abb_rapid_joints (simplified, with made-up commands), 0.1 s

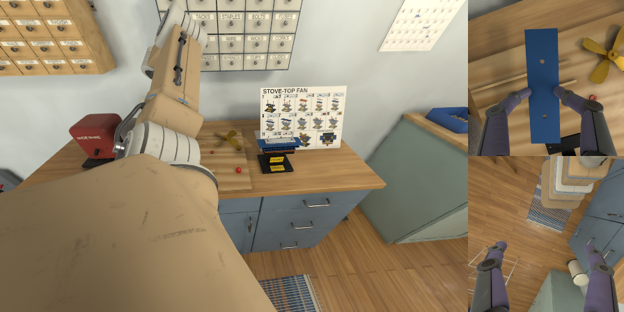R joints 134 27 -94 120 -84 41 94, 296 -181 255, 0 0 -100, 0 100 0, 126, tips 0 -74 146, 0 74 147. L joints 140 51 90 78 52 22 -88, 122 780 116, 14 21 -97, 81 -59 -1, 37, tips 0 21 145, 0 -32 146. Torso joints 540. Base. Head 65 42. Camera 53 79 521, 31 67 -67, 91 -42 0
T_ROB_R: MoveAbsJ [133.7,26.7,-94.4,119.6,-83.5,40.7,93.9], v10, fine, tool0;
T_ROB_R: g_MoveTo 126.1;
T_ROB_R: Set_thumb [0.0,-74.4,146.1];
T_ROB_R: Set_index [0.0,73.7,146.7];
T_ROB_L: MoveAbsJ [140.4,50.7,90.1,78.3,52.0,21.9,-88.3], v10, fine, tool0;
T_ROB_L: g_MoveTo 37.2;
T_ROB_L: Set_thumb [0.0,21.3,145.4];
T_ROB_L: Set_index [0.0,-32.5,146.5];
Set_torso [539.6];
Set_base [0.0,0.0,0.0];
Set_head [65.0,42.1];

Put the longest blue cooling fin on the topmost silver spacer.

T_ROB_R: MoveAbsJ [133.7,26.7,-94.3,119.7,-83.5,40.8,94.0], v10, fine, tool0;
T_ROB_R: Set_index [0.0,73.6,146.8];
T_ROB_L: MoveAbsJ [138.2,41.9,94.6,87.8,52.6,21.3,-90.7], v400, fine, tool0;
T_ROB_L: g_MoveTo 22.3;
T_ROB_L: Set_thumb [0.0,7.3,140.3];
T_ROB_L: Set_index [0.0,-9.6,140.4];
Set_base [-0.1,0.1,0.0];
